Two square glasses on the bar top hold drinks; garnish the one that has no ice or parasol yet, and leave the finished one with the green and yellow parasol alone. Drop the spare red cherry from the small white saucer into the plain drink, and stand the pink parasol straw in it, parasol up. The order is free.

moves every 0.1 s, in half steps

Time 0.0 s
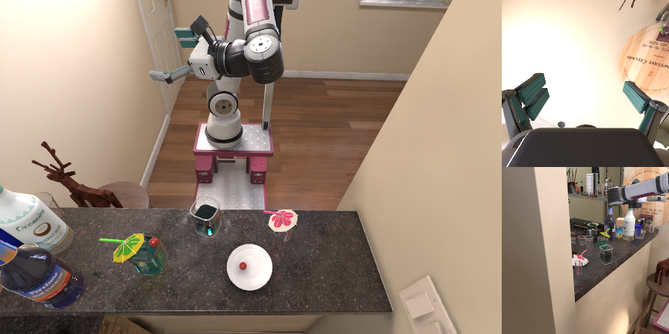C547 R453561391408515536469528409120e499534454

R499498502500500500497
R504504495495500496500e495500494
R508512486488500493492e497500488
R514520475481502488500e502502481
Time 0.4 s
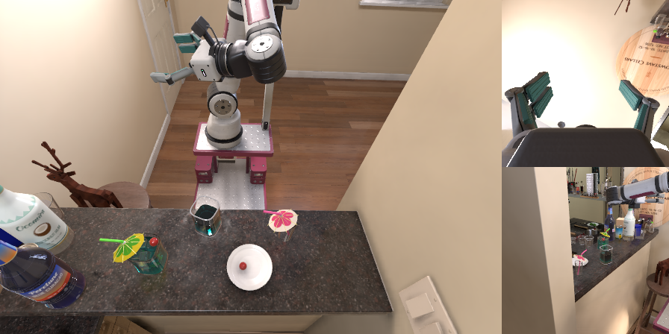C547 R455563389409521536469524408110e499534453

R521528466475502483493e503502477
R524534458469502481500e501502476
R524534458467502480493e503504480
R525536457467502480500e500502483
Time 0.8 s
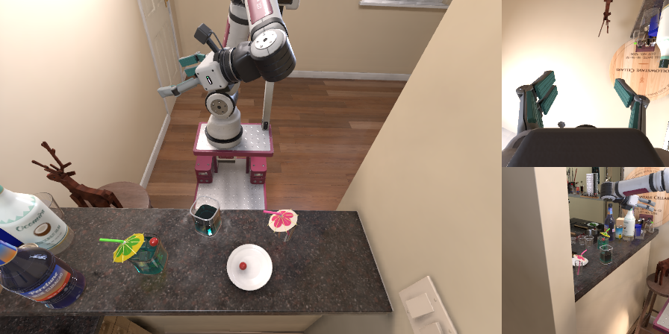C547 R460571380414540531470507405097e500535448

R528538456466502479493e498502483
R525538457467502477500e497502488
R527538455469500479493e496500489
R499498502500500500500
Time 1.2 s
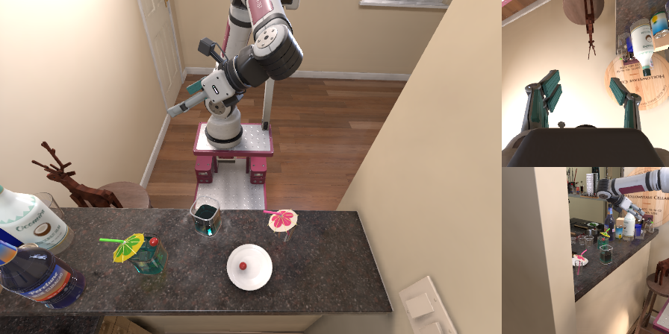C547 R466579371421557521468491406084e501535444

hold
hold
hold
hold
R500498500498500499497
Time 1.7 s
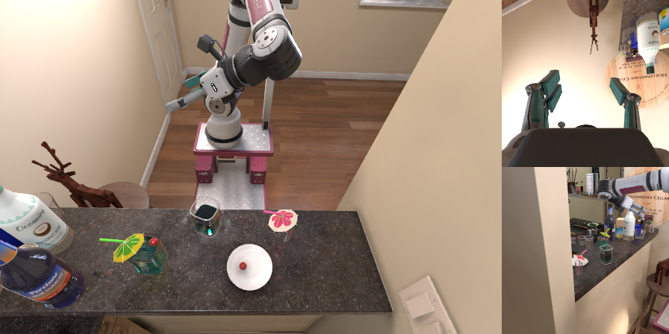C547 R464577373419553524468495405084e500535445

R504506491495498494500
R499498502500500500493
hold
hold
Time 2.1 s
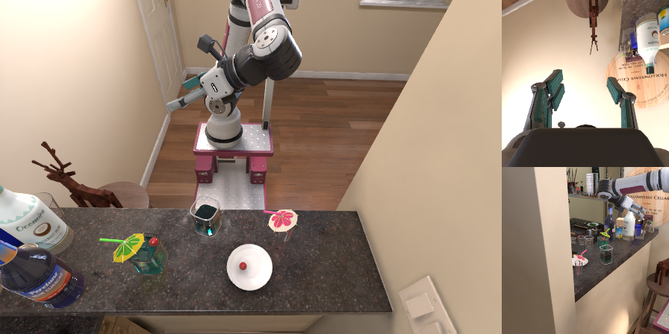C547 R464577373419553524468495405075e500535445

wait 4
R499496502498500499500
R500496500497500498500
R500498500495500496500
R498498499492500497500e494498508
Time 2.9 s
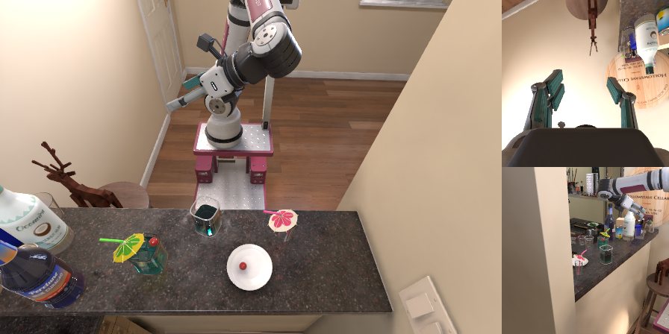C547 R465577373420555523468493405075e499535445

R498496499489500494500e494496511
R500496497489500492500
R500498497487500490500e488496513
R499500494483500490500e486496515
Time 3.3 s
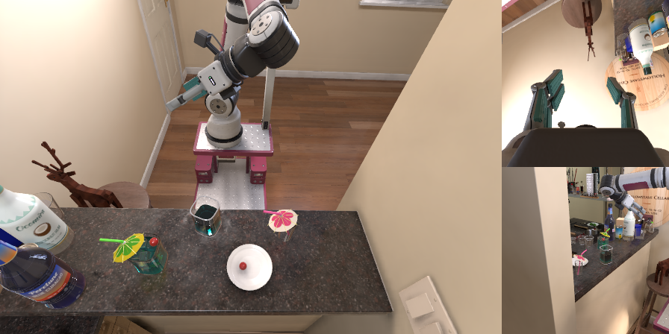C547 R465576372423561518468487406075e497534447

R500498493481502488500
R500498493482502487500e480494513
R501500488482502484500e480496513
R502502487480502483500e478496513
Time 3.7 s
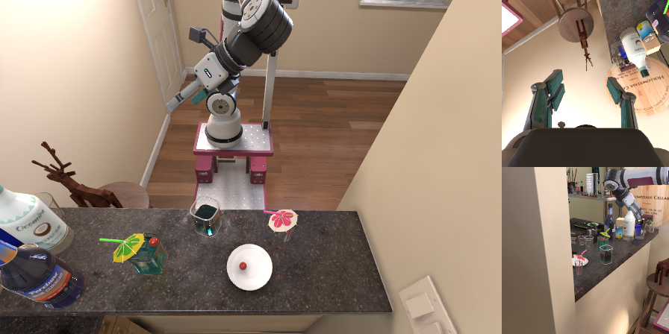C547 R465577370430570510465478409075e493533450

R502502484479502481500e473496512
R503504482480504480500e470494510
R504506478480506480500e469496504
R504508475480506477500e468496503
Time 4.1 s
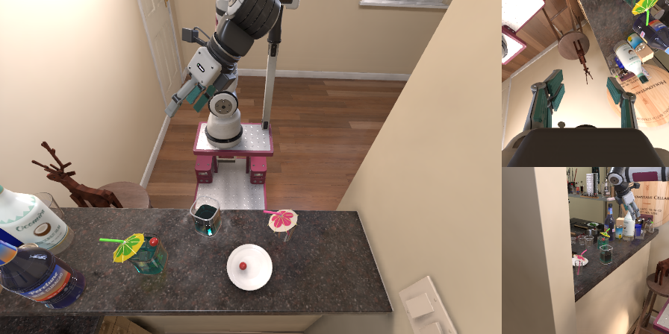C547 R466578366441581500458469415075e487532452

R508510473481506475500e467498500
R509512472481508475500e468498496
R511516466481508475500e469500491
R512516464482510474500
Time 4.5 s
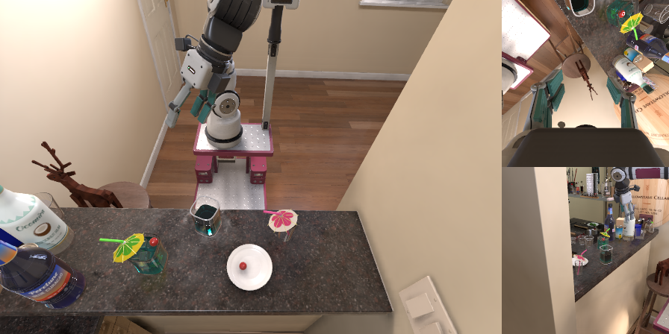C547 R468581360454588492449467421075e480531451

R515518461485510474500
R515520461487512475500
R519524459487512475500e480504477
R523526457488512476500e488504476
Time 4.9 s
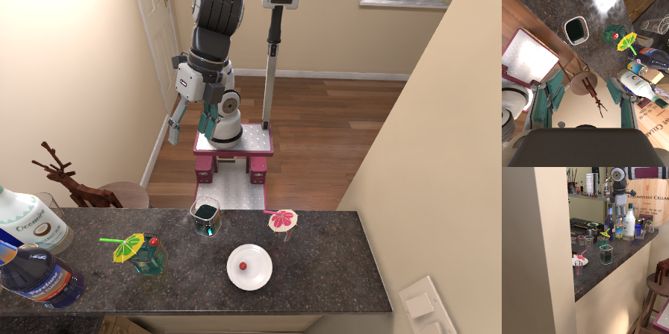C547 R471587351473595485435470431075e474532446

R525526457490514477500e491504473
R524528458491514478500e490506470
R526528459493514480500e493506470
R529530459493516480500e497506468
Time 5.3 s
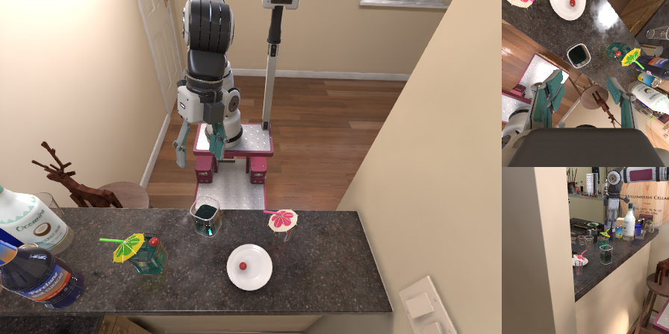C547 R477593341487597481423478440075e471533439

R529530462493516482500e501508468
R527532461495516484500e505508466
R529530462496514485500e508508466
R531528466495514486500e510508470
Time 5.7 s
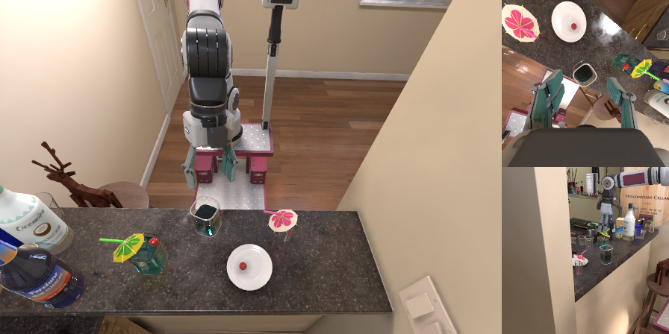C547 R484600332497598479414486450075e472535431

R529528469496514489500e513510472
R527526471497514490500e517508475
R527524471497514490500e517508475
R525522474496512492500e517508478
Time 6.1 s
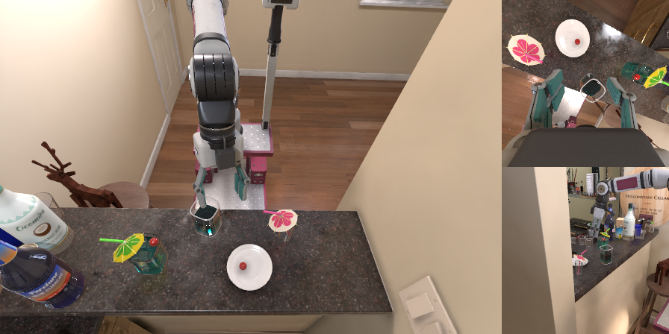C547 R489606326501597477409492459075e476537425

R523520477496510495500e518508483
R522518481496510495500e518506483
R519514485496510495500e514504488
R516512485497508498500e514506488
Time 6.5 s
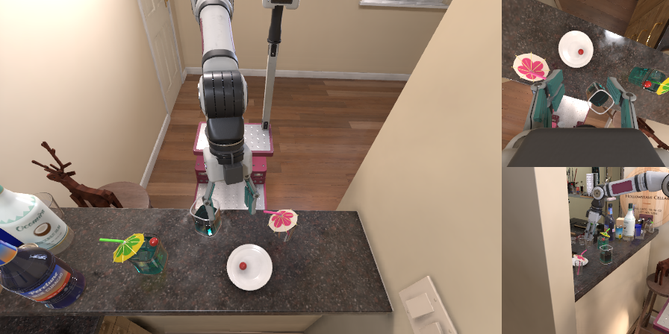C547 R495611320504597475405495468075e479539422

R515510486497506498500e516506489
R513508490498506496500e513504492
R509504494
R506504495498504499500
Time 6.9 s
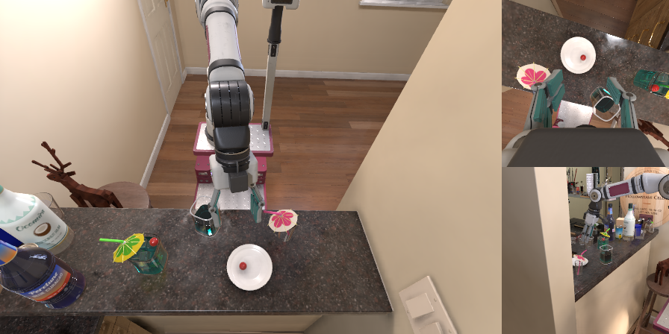C547 R497614318505596473404497472075e482540419

hold
R502498501
hold
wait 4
R499494502
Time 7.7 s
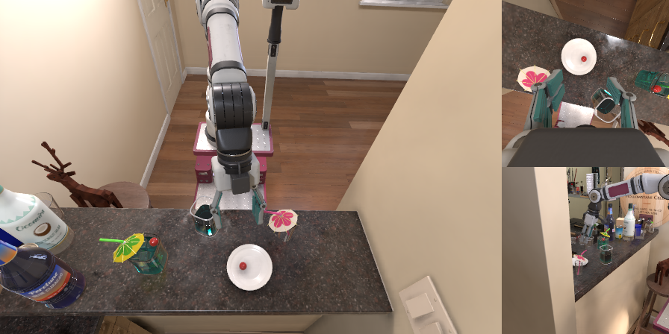C547 R498614317505596473404497473075e482540419

hold
hold
hold
R502520497500500500482
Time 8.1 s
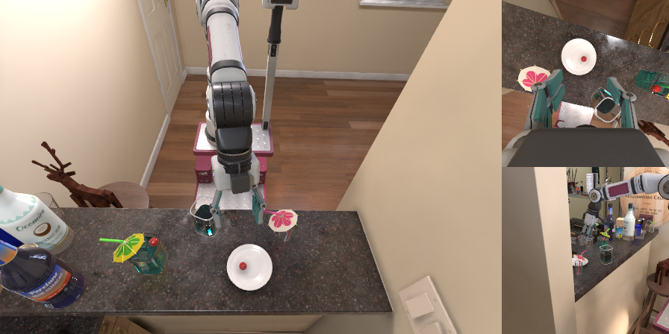C547 R498614317505596473404497473075e482540419

R507544490500500500460
R512566481500500500460
R513576480500500500464
R511580478
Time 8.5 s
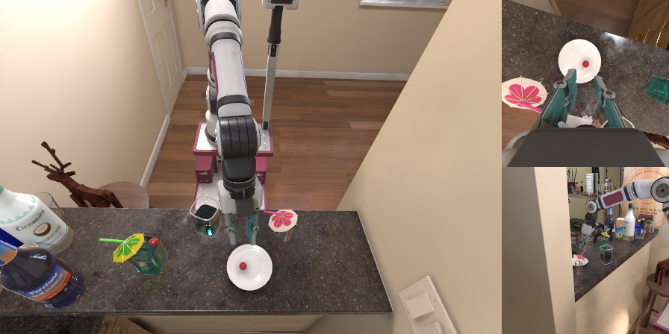C547 R501630313505596473404497473028e483543413

R509570482
R505556486
R504538491
R502520494
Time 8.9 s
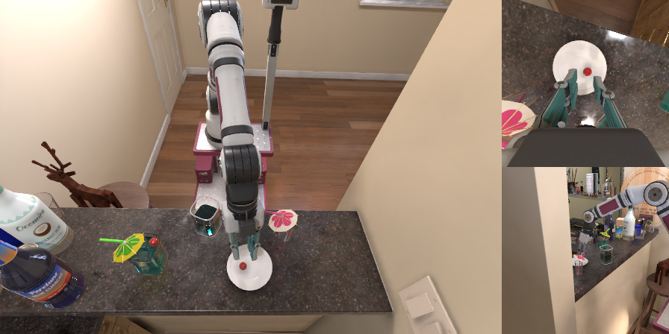C547 R502641310505596473404497473028e485547406

R501508498
R500502500
hold
hold
hold
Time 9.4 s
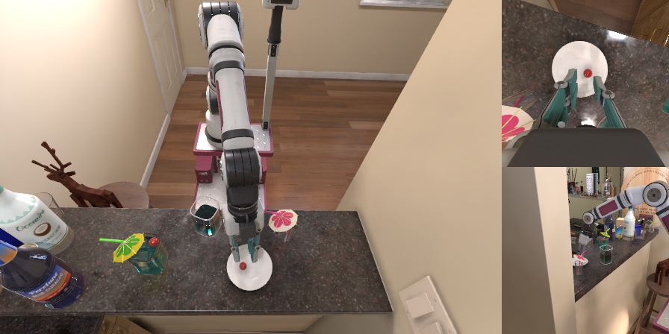C547 R502643309505596473404497473028e485548405

R497510498
R493524492497502500500
R493528490
R496524492500500500500
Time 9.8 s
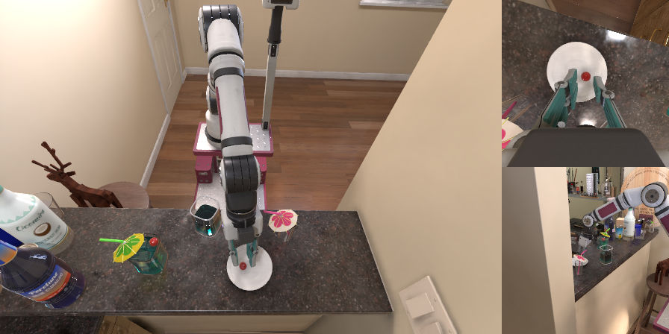C547 R502647308504596472404497474028e485550403

R499520494
R501516496
hold
R499502502
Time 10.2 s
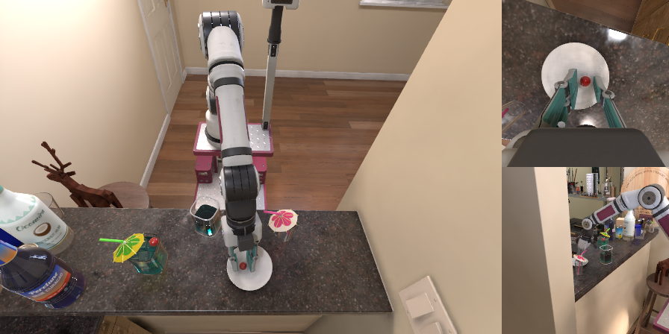C547 R502651306504596473404497473028e485552400

hold
R499496502500500500485
hold
hold
